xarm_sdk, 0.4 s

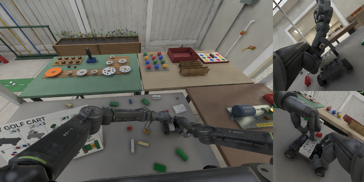R 363 -282 796, 7 26 -96, 100 2 8, 22, tips 15 16 89, 14 64 92, 6 37 58, -9 34 51, -18 33 46. L 379 -243 816, -9 -63 -77, 0 77 -64, 0, tips 18 -37 67, 14 -45 106, 5 -37 63, -8 -34 56, -19 -32 50. Base. Head -4 49. Camera 130 -8 1433, 66 -5 -75, -7 -100 0
right.set_servo_cartesian([362.9, -281.8, 795.9, 175.1, -14.8, 92.5])
right.set_gripper_position(233)
right.move_thumb(14.7, 15.9, 89.4)
right.move_index(13.7, 64.2, 91.9)
right.move_middle(5.6, 37.0, 57.6)
right.move_ring(-8.6, 34.2, 51.3)
right.move_little(-18.4, 32.8, 46.3)
left.set_servo_cartesian([378.9, -243.3, 816.1, -140.3, -4.0, 176.5])
left.set_gripper_position(0)
left.move_thumb(17.9, -37.3, 67.3)
left.move_index(13.7, -44.6, 105.8)
left.move_middle(4.9, -36.8, 62.7)
left.move_ring(-8.5, -33.7, 55.9)
left.move_little(-18.9, -32.3, 49.9)
base.move(0.0, 0.0, 0.0)
head.move(-4.3, 48.8)

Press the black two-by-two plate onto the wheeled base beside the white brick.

right.set_servo_cartesian([360.0, -281.3, 811.8, 178.8, -2.9, 91.3])
right.set_gripper_position(243)
right.move_thumb(13.7, 14.9, 90.4)
right.move_index(13.7, 64.3, 91.8)
right.move_middle(5.6, 36.9, 61.5)
right.move_ring(-8.6, 34.2, 53.3)
right.move_little(-17.4, 32.8, 47.3)
left.set_servo_cartesian([378.3, -243.4, 812.8, -140.5, -4.0, 176.5])
left.move_thumb(18.5, -37.8, 68.0)
left.move_index(13.6, -43.0, 104.9)
left.move_middle(4.9, -36.4, 62.7)
left.move_ring(-8.4, -33.8, 56.0)
left.move_little(-18.5, -32.3, 50.4)
base.move(0.0, 0.2, 0.0)
